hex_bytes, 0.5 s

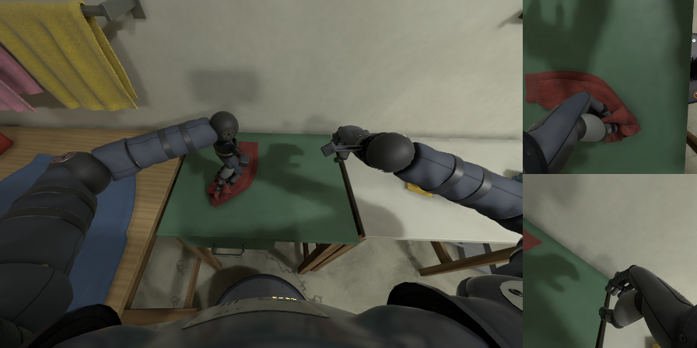R 228 411 381, 1 97 26, 4 -26 97, 31, tips 15 24 124, 21 70 125, 4 70 125, -12 71 122, -27 73 110. L -135 513 319, -58 71 -40, -59 -70 -40, 0, tips 15 -42 125, 22 -56 127, 1 -53 125, -13 -47 122, -28 -49 110. Base. Head -3 54. Camera 1343, 0 81 59, 100 0 0

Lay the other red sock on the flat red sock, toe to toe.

800800800800800800AC88008008008008008008008008008008008008008008007FD7627CAB0F7FC7FFD1A7B3AA593381765188F7FC6F784A8067647F9802756800800800800800800
